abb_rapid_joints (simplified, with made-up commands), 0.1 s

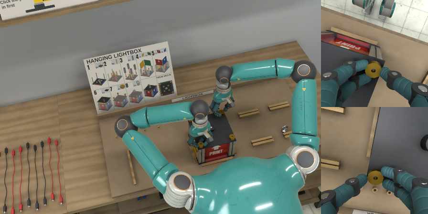R joints 151 54 -104 102 -58 77 145, 469 -58 163, 0 0 -100, -26 97 0, 22, tips 0 -20 145, 12 18 147, -12 20 147. L joints 118 57 -53 132 -68 102 -149, 330 85 159, 1 -1 -100, -27 96 -1, 13, tips 0 16 144, 12 -17 146, -12 -12 145. Torso joints 362. Base. Camera -558 350 1549, 63 -8 -77, -22 -97 -8
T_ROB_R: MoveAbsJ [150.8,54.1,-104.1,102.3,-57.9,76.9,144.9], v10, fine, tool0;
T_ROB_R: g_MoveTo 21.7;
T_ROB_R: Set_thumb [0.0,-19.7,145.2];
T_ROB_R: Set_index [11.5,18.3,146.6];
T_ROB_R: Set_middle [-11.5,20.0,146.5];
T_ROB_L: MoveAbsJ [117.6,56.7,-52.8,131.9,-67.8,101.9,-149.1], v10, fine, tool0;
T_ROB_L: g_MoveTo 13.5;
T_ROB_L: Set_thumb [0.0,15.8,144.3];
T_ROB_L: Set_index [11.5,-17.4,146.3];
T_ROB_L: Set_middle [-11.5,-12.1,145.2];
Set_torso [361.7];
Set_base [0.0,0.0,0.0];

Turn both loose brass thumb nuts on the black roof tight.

T_ROB_R: MoveAbsJ [148.7,54.6,-101.3,102.5,-59.6,78.4,125.7], v150, fine, tool0;
T_ROB_R: g_MoveTo 28.6;
T_ROB_R: Set_thumb [0.0,-22.8,145.2];
T_ROB_R: Set_index [11.5,23.4,146.6];
T_ROB_R: Set_middle [-11.5,22.0,146.6];
T_ROB_L: MoveAbsJ [117.8,56.5,-52.7,132.1,-67.4,101.9,-148.9], v20, fine, tool0;
T_ROB_L: g_MoveTo 0.2;
T_ROB_L: Set_thumb [0.0,-5.3,133.6];
T_ROB_L: Set_index [11.5,2.9,138.2];
T_ROB_L: Set_middle [-11.5,-0.2,140.2];
Set_base [0.0,-0.1,0.0];
